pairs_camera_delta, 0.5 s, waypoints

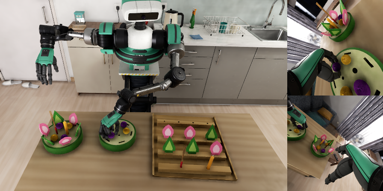R -457 -99 1004, -3 80 60, 2 60 -80, 96, tips 15 -12 123, 21 106 124, 4 106 125, -13 107 122, -28 104 102. L -162 191 984, 5 89 44, 93 -21 31, 32, tips 15 -22 124, 24 -69 125, 6 -69 125, -10 -41 59, -22 -40 53. Base. Camera 1630, 3 -80 -60

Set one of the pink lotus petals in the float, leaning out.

R: position x=+0 y=+0 z=-1 rotation rx=-0.1 ry=+0.0 rz=+0.0 | L: position x=+0 y=-5 z=-4 rotation rx=-0.1 ry=+0.0 rz=+0.1 grip=+5 thumb thumb_x=+0 thumb_y=+2 thumb_z=+0 index index_x=+0 index_y=-3 index_z=+0 middle middle_x=+0 middle_y=-3 middle_z=+0 ring ring_x=+0 ring_y=+0 ring_z=+5 little little_x=+1 little_y=+2 little_z=+5 | base forward=+0 left=+0 turn_left=+0.0
